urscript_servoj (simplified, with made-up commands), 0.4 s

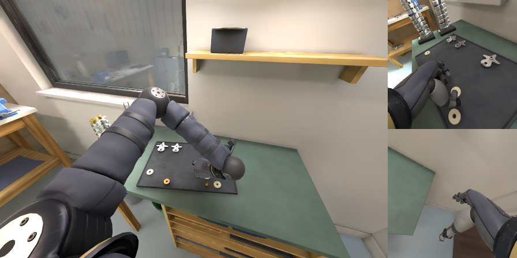R joints -13 121 20 111 99 -52 36, 515 -360 278, 0 0 -100, 100 0 0, 96, tips 15 -12 123, 21 106 124, 4 106 125, -13 107 122, -28 104 102. L joints 103 22 -124 114 -104 99 18, 473 184 51, 37 6 -93, 14 -99 -1, 24, tips 17 -20 106, 16 -74 108, 6 -44 74, -10 -40 66, -21 -39 60. Torso joints 652. Base. Head 30 36. Camera 126 44 558, 69 41 -59, 51 -86 0
right: servoj([-0.2329, 2.1165, 0.3469, 1.9289, 1.7265, -0.9018, 0.6344])
right: rq_move(0)
right: set_thumb([0.015, -0.012, 0.123])
right: set_index([0.021, 0.106, 0.124])
right: set_middle([0.004, 0.106, 0.125])
right: set_ring([-0.013, 0.107, 0.122])
right: set_little([-0.028, 0.104, 0.102])
left: servoj([1.7901, 0.3769, -2.1706, 1.9937, -1.8138, 1.7289, 0.3063])
left: rq_move(191)
left: set_thumb([0.017, -0.020, 0.106])
left: set_index([0.016, -0.074, 0.108])
left: set_middle([0.006, -0.044, 0.074])
left: set_ring([-0.010, -0.040, 0.066])
left: set_little([-0.021, -0.039, 0.060])
set_torso([0.652])
set_base([0.000, 0.000, 0.0000])
set_head([0.5307, 0.6336])

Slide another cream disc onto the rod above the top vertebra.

left: servoj([1.7623, 0.3470, -2.1677, 1.9735, -1.8189, 1.7228, 0.3212])
left: rq_move(192)
left: set_little([-0.021, -0.040, 0.060])
set_base([0.000, 0.000, -0.0002])
set_head([0.5296, 0.6334])
